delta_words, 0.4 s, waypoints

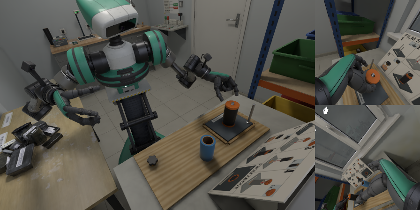R -227 247 383, 97 12 20, 17 24 -96, 96, tips 15 -12 123, 21 106 124, 4 106 125, -13 107 122, -28 104 102. L 270 412 562, 23 71 -66, -94 0 -33, 42, tips 15 -7 125, 15 -86 125, 6 -44 74, -10 -40 66, -22 -39 59. Camera 591, -8 60 80, 99 13 0

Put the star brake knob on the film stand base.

R right 0 L left 45 up 2 near 16 tipaway 5 cw 13 tipright 4 close 6t500497500i500504500m500500500r500500500l500500500
